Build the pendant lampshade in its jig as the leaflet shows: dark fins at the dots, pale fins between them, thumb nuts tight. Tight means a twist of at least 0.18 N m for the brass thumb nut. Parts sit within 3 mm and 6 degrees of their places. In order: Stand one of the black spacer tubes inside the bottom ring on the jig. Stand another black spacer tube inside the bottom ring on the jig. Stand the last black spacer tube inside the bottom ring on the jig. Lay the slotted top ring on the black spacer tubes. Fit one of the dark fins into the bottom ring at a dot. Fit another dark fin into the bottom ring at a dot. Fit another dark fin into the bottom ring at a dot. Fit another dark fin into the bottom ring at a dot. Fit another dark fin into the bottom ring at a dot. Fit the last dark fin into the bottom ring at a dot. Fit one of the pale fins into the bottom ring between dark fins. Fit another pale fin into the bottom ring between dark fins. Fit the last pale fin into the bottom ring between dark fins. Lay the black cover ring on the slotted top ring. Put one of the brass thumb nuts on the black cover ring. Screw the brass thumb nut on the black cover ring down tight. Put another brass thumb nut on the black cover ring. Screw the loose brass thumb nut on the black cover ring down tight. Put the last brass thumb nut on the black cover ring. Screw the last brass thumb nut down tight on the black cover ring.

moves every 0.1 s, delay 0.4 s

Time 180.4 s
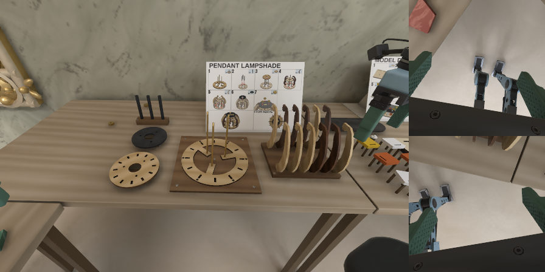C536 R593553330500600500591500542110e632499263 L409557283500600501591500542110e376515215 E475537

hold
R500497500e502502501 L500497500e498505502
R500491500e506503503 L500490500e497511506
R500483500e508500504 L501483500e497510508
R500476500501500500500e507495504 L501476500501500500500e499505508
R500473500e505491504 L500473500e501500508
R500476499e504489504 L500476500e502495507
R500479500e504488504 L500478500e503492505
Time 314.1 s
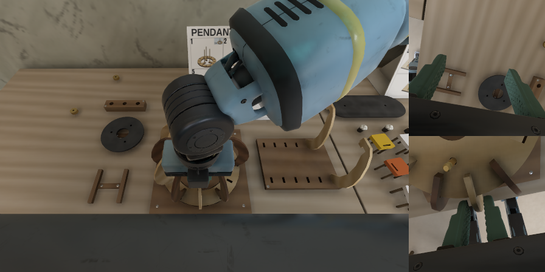C556 R498590285500600500600500501019e568503298 L393562304479598499495500600076e359526246 E500557

R559499529e560508483
R559500529
R558500528
R558501528
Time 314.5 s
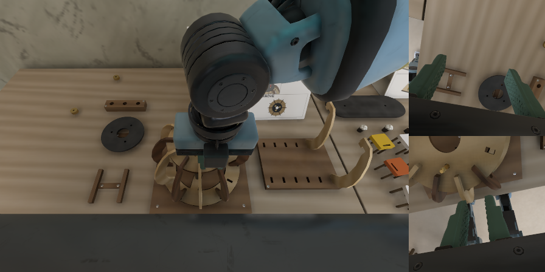C556 R510577291500600500600500501022e588500293 L393562304480598499495500600076e359526246 E500557

R558501529e542513473
R558500529e537512472
R558500529e532515474
R559501529e526516477
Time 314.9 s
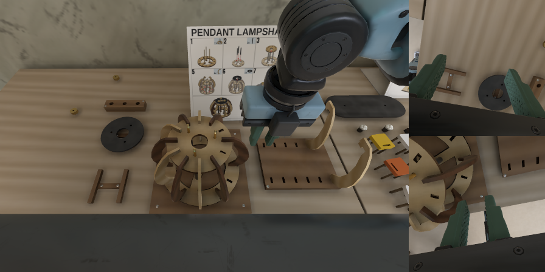C556 R536577303499600500600501501022e612507283 L393562304480598499495500600076e359526246 E500557

R558501529501499499500e521512479
R552504527e515510484
R543509521
R530511515
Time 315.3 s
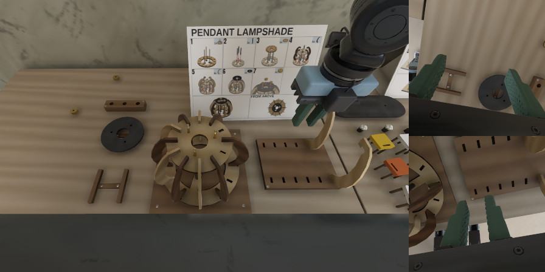C556 R562577316499600499600501501022e627513272 L393562304479598499495500600076e359526246 E500557

R517509509
R507505505
R502502502
hold
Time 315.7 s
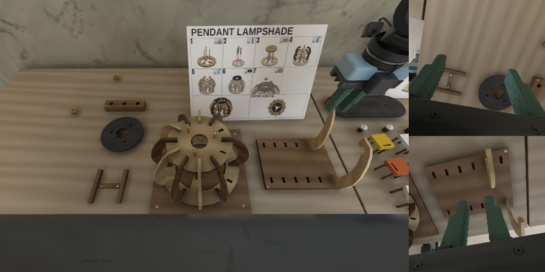C556 R583580326500600500600500502022e632518266 L393562304479598499495500600076e359526246 E500557

hold
R500507500500501500500
R499514499
R499520499500501500500
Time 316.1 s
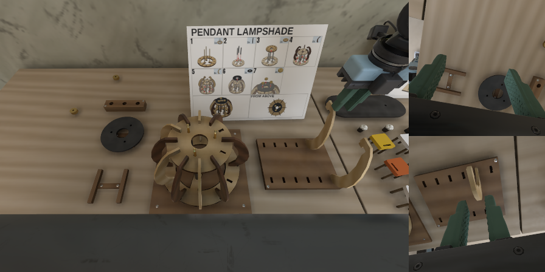C556 R586582328500600500600500502022e632519266 L393562304479598499495500600076e359526246 E500557

R500522500
R500518500
R500510500500500500478e499501502
R500504500e499499501
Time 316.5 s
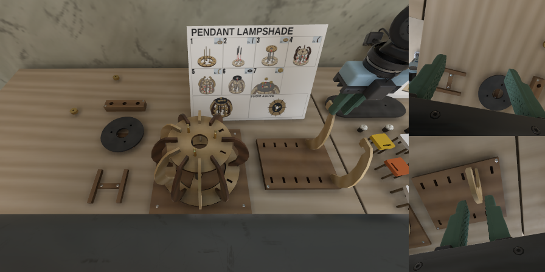C556 R586587327500600500600500500022e632521267 L393562304479598499495500600076e359526246 E500557

Re499499501
hold
R500500500
R500492500
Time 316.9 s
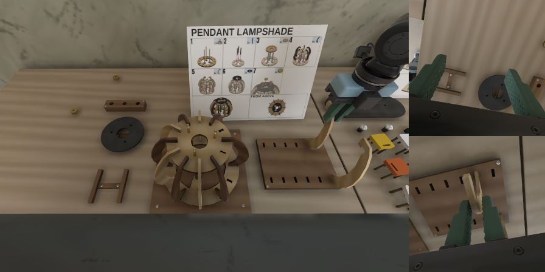C556 R586593328500600500600500500006e632522268 L393562305479598499495500600076e359526246 E500557

R498483498500499500500
R485480490500492500500
R471484480500484500500
R458492471500477500500e493489506
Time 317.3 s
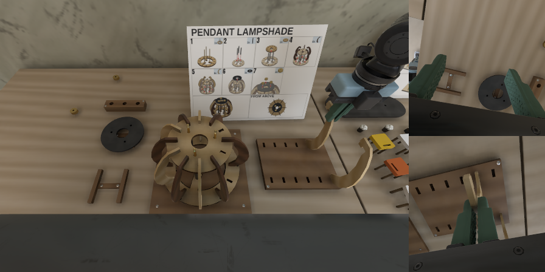C556 R586591327500600500600500500005e632522267 L393562304479598499495500600076e359526246 E500557

R449499464499472500500
R446502462499470500500
R446503461499470501500
R445503461500470501500e472490527
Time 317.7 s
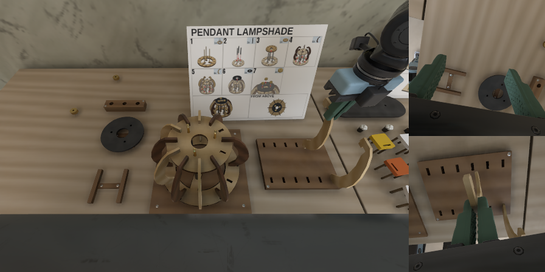C556 R574585319500600501597499522005e631518268 L393562304479598499495500600076e359526246 E500557

R444503463500470501500e464487531
R442503470499473500500e454489536
R441503479499477500500e446493537
R447503496500485500500e448497531
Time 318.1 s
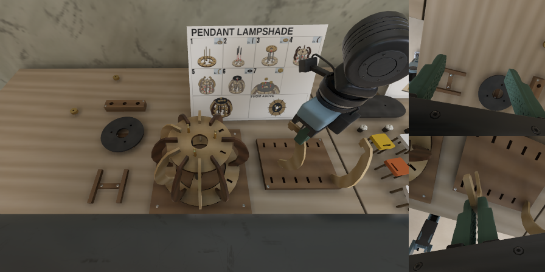C556 R550586302500600501577499563005e621514278 L393562304479598499495500600076e359526246 E500557

R458504508500493500500e458499522
R474507510
R488508506
R496505503500500501500
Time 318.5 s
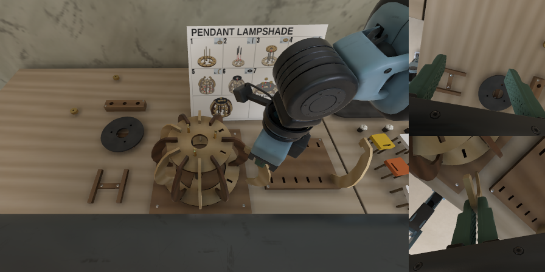C556 R526587294501600500552499586005e600511293 L393562305479598499495500600076e359526246 E500557

hold
hold
R500500500
hold
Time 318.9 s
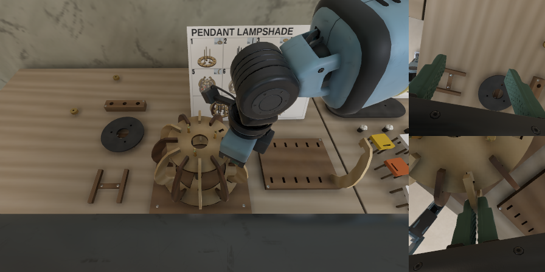C556 R519590296501600500550500587005e592512297 L393562304479598499495500600076e359526246 E500557

R500501501
hold
R500503501
R500504500
R500505500
R500505500
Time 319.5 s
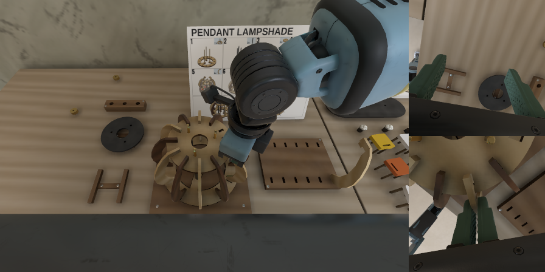C556 R518590297501600500550500587005e592512297 L393562304479598499495500600076e359526246 E500557

R500505500
R500505500
hold
hold
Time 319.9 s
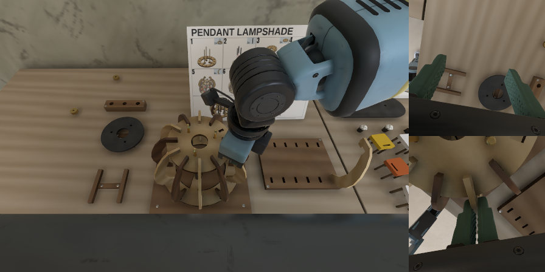C556 R518592297501600500550500587005e591514297 L393562304479598499495500600076e359526246 E500557

R501501500500500500500
R501501500500500500514
hold
hold
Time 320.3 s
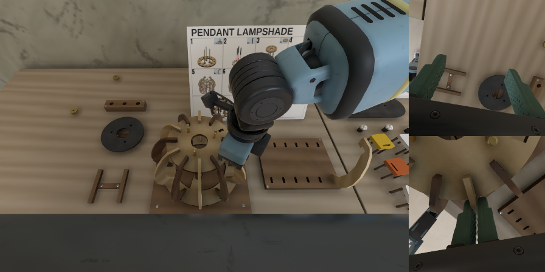C556 R518593297500600500550500587005e591514298 L393562304479598499495500600076e359526246 E500557

hold
R499498500
R500492500
R500483500
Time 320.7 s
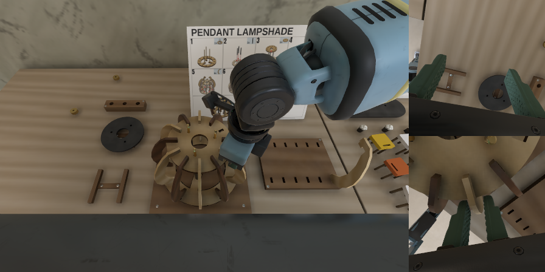C556 R519594297500600500550500587019e592515297 L393562304479598499495500600076e359526246 E500557

R502470500
R507462500500503500503e513478487
R527470501500511500500
R547485501500520500500
R559495500500525500500
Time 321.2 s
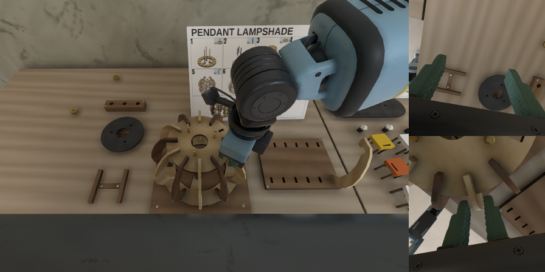C556 R519588297500600500550500587019e593511296 L393562304479598499495500600076e359526246 E500557

R562499500500526500500e555509460
R561500500499526500500e551512456
R561500500499526500500e546517453
R562501501500526499500e542521451
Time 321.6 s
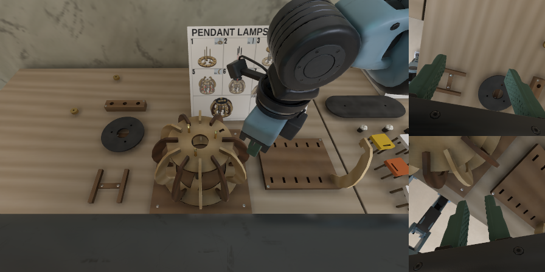C556 R533577297500600501567500574022e612508284 L393562304480598499495500600076e359526246 E500557

R562501501500526499500e536524450
R560501501500525499500e529525452
R558503501500523499500e523531456
R549507501500516499500
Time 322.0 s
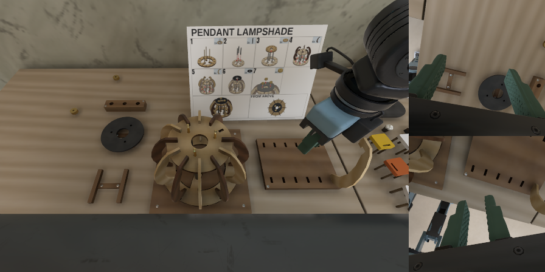C556 R561577297499600500591501542022e633516263 L393562304480598499495500600076e359526246 E500557

R538512501500509499500
R524511502500505499500
R513507501
R505503501
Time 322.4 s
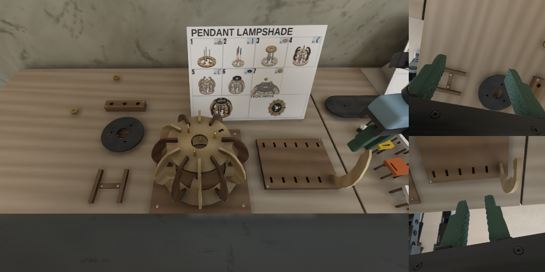C556 R586578298499600500600501507022e644528244 L393562305479598499495500600076e359526246 E500557

hold
hold
hold
R500507500
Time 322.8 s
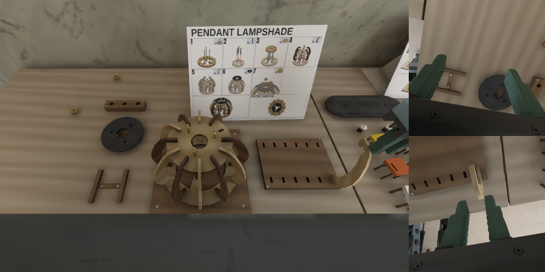C556 R596582298500600500600500501022e645532239 L393562305479598499495500600076e359526246 E500557

R499514500500501500500
R499520499
R500522499
R500518500
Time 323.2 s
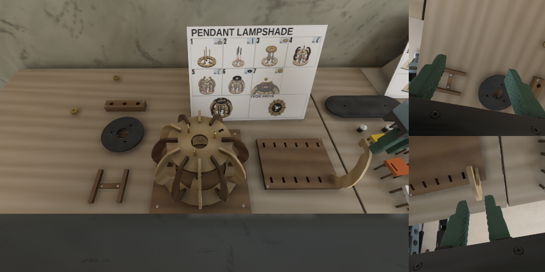C556 R596584298500600500600500501022e645532239 L393562305479598499495500600076e359526246 E500557

R500510500500500500478
R500504500
hold
hold
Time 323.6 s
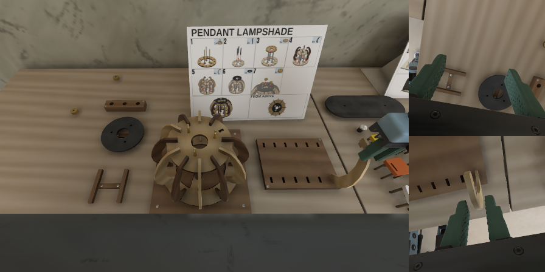C556 R595592298500600500600500500022e645533239 L393562305479598499495500600076e359526246 E500557

R500499500
R500491500
R498482501500498500500
R485478505500487500500
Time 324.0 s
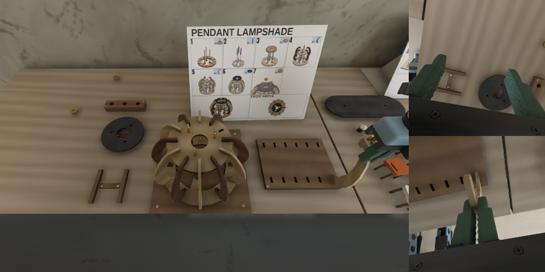C556 R595593298500600500600500500005e645534239 L393562305479598499495500600076e359526246 E500557

R470479511500475500500e490480530
R455484517500463500500e483474545
R446489521500455500500e474471554
R442492521500452500500
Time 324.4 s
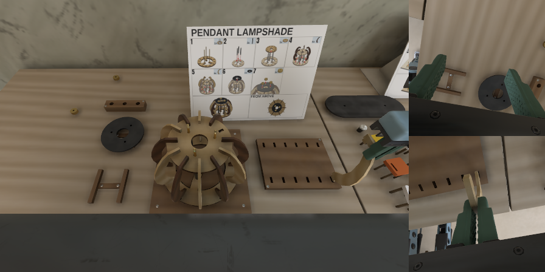C556 R593587299500600500600500508005e645532242 L393562305479598499495500600076e359526246 E500557

R442493521500451501500
R442493521500451501500
R442493521501452501500e457488545
R442493521501451501500e453489541
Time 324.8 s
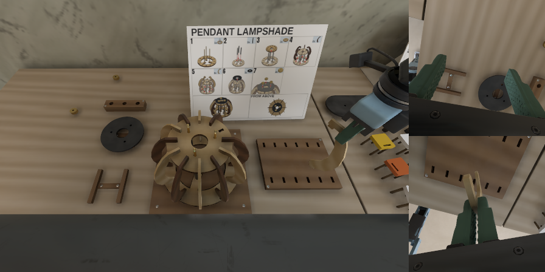C556 R570581307501600500575500567005e634519264 L393562304479598499495500600076e359526246 E500557

R443494521501452500500e452495537
R443502518501454500500e450501534
R446511514500459500500
R460522507501474500500
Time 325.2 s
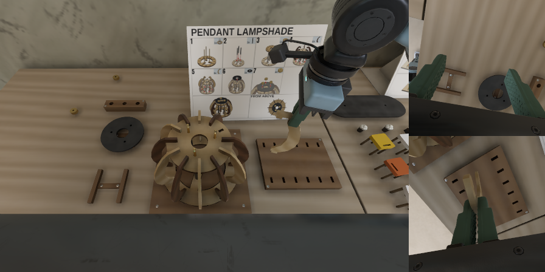C556 R545578316500600500509500600005e614514285 L393562305479598499495500600076e359526246 E500557

R476531499501488500500
R488526496
R495515497
R498506499
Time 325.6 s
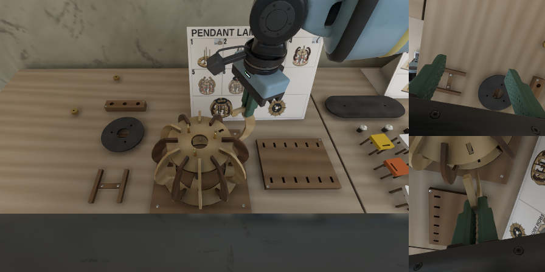C556 R522583322501600500453501588005e594517297 L393563305479598499495500600076e359526246 E500557

R500502499500500500500
hold
hold
hold
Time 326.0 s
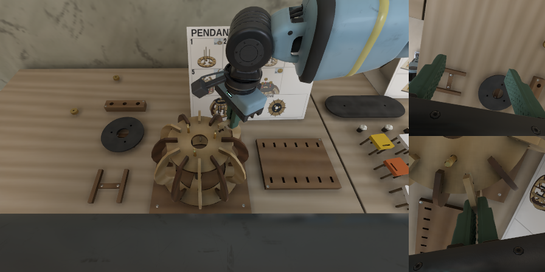C556 R518590321501600501450500587005e591521300 L393562305479598499495500600076e359526246 E500557

hold
R500501500499500500500
R500503500
R500505500
R500505500
R500505500e500499500
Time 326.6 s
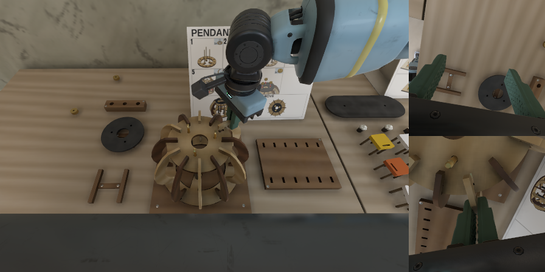C556 R518591321501600500450500587005e591522300 L393562305479598499495500600076e359526246 E500557

R500505500
R500505500
R500503500
hold
